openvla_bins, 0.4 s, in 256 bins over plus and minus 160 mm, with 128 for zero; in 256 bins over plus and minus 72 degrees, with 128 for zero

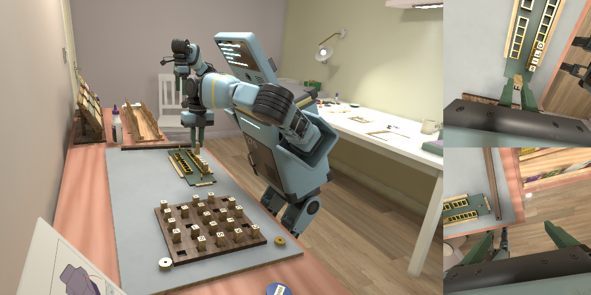R -202 -284 1471, -4 94 35, -39 -34 86, 110. L -91 -13 1091, -5 94 34, 91 -10 40, 16. Base. Camera 1509, 4 -94 -35

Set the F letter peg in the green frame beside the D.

128 128 128 128 128 128 255 126 109 196 128 130 128 0 128 128 128
